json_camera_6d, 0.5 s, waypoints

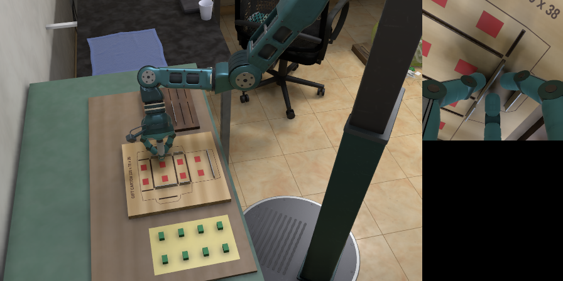R -155 35 1330, 0 70 71, -21 -70 68, 19, tips 0 -18 153, 16 9 152, -14 8 152. Base. Camera 1016, 0 -70 -71
{"arm": {"position": [-0.155, 0.035, 1.330], "rotation": [-0.977, 0.151, -0.148, -0.211, -0.699, 0.683], "gripper": 0.019, "thumb": [0.000, -0.018, 0.153], "index": [0.016, 0.009, 0.152], "middle": [-0.014, 0.008, 0.152]}, "base": [0.000, 0.000, 0.000]}

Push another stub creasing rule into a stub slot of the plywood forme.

{"arm": {"position": [-0.161, -0.001, 1.335], "rotation": [-1.000, -0.022, 0.021, 0.031, -0.716, 0.698], "gripper": 0.015, "thumb": [0.000, -0.016, 0.152], "index": [0.014, 0.008, 0.152], "middle": [-0.013, 0.008, 0.152]}, "base": [0.000, 0.000, 0.000]}
